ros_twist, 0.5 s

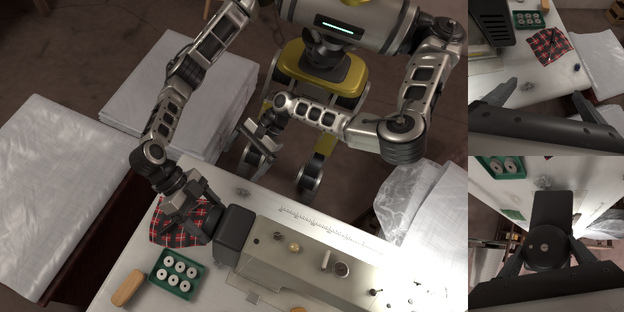R 602 -86 184, 17 82 -55, -96 1 -29, 81. L 392 -103 101, 62 -29 -73, -43 -90 0, 110. Camera 802 13 926, -45 -15 -88, -41 91 5

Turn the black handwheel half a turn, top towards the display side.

right_twist: {linear: {x: 0.001, y: 0.000, z: 0.000}, angular: {x: -0.01, y: -0.93, z: -0.01}}
right_gripper: {position: 0.071}
left_twist: {linear: {x: 0.000, y: 0.000, z: 0.000}, angular: {x: 0.00, y: 0.00, z: 0.00}}
left_gripper: {position: 0.110}
